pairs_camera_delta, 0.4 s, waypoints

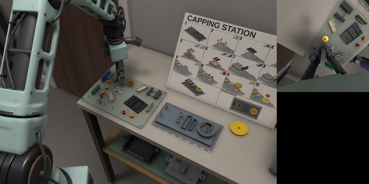R -71 -64 1046, 6 67 74, 30 70 -65, 17. Base. Camera 775, -6 -67 -74

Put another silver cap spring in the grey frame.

position x=+3 y=+13 z=+14 rotation rx=+0.1 ry=+0.0 rz=+0.0 | base forward=+0 left=+0 turn_left=+0.0
